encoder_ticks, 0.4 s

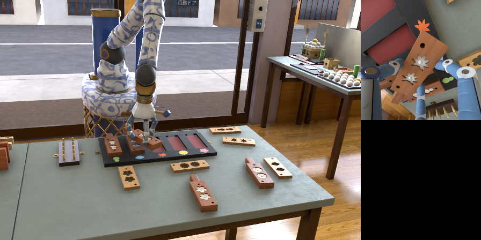R joints -42 37 -37 123 37 34 37, 423 61 79, -4 -3 -100, 51 -86 1, 63, tips 0 -44 147, 32 19 146, -32 19 146. Torso joints 576. Base. Camera 1652 -206 664, -88 30 -37, 30 95 5
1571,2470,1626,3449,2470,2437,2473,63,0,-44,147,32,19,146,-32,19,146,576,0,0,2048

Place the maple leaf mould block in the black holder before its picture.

1436,2476,1560,3506,2547,2437,2751,48,0,-32,144,30,11,145,-30,10,145,576,0,0,2048
